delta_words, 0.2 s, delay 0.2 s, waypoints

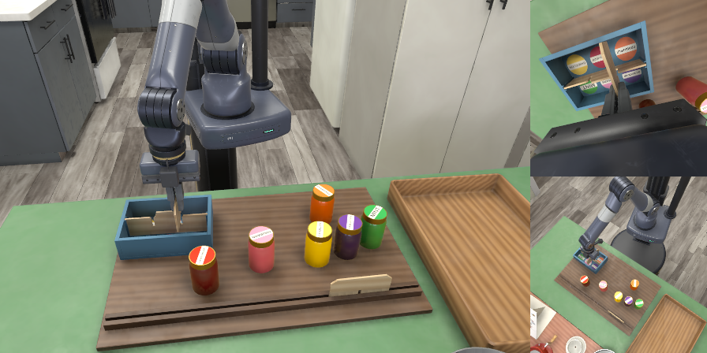R -186 547 659, 0 100 -1, 99 0 10, 3. Base. Camera 662, 0 58 81, 100 0 0

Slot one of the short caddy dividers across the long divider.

R down 5 away 1 tipaway 0 close 3 B500500501
